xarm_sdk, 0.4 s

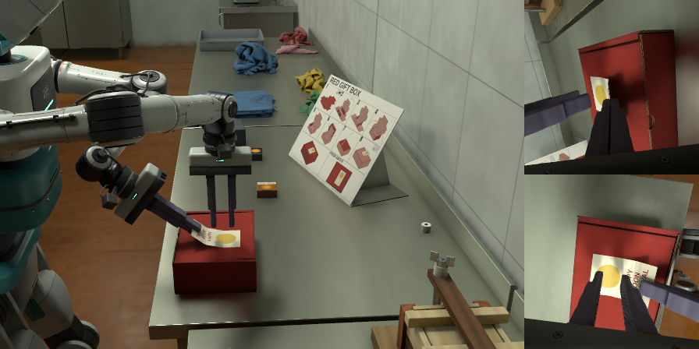R 510 -111 131, 0 0 -100, -100 8 0, 28. L 446 -97 109, 78 -6 -62, -62 5 -79, 0. Base. Camera 463 -1291 750, 10 91 -40, 99 -12 -1
right.set_servo_cartesian([509.7, -111.3, 131.0, -180.0, -0.2, -94.7])
right.set_gripper_position(183)
left.set_servo_cartesian([446.5, -97.4, 108.5, -128.1, 0.1, -94.7])
left.set_gripper_position(1)
base.move(0.0, 0.0, 0.0)

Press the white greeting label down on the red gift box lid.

right.set_servo_cartesian([510.0, -102.8, 89.6, -180.2, 0.1, -94.7])
left.set_servo_cartesian([445.4, -97.7, 99.0, -128.2, 0.2, -94.7])
left.set_gripper_position(0)
base.move(0.1, 0.0, 0.0)
